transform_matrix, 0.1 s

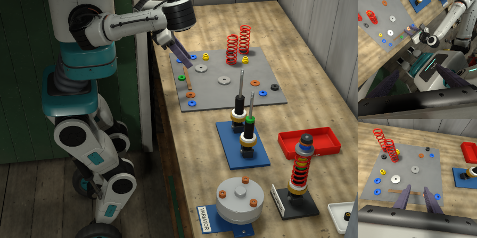R 390 -114 127, 56 -6 -82, -9 -100 0, 44. L 276 92 466, -28 -31 -91, -51 -76 41, 128. Base. Camera 76 -1685 1124, 14 77 -62, 98 -18 -1
right matrix: 0.821 -0.093 0.563 0.390 -0.074 -0.996 -0.056 -0.114 0.566 0.004 -0.824 0.127; gripper: 0.044
left matrix: 0.817 -0.507 -0.276 0.276 -0.575 -0.756 -0.313 0.092 -0.050 0.414 -0.909 0.466; gripper: 0.128
base: 0.000 0.000 0.000

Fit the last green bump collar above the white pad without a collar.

right matrix: 0.821 -0.042 0.569 0.383 -0.035 -0.999 -0.023 -0.078 0.570 -0.001 -0.822 0.096
left matrix: 0.817 -0.507 -0.277 0.276 -0.575 -0.756 -0.314 0.092 -0.050 0.415 -0.908 0.466
